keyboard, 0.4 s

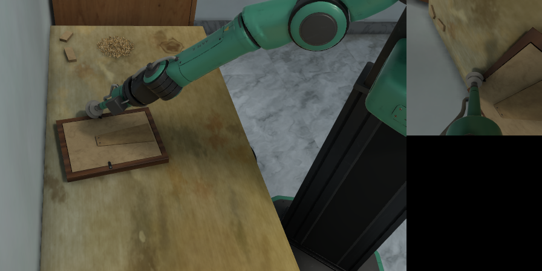R -180 713 723, -65 70 30, 64 71 -29, 40. Camera 732, 10 72 69, 99 -14 0

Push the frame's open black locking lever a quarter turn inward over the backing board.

> a8 f1 s3
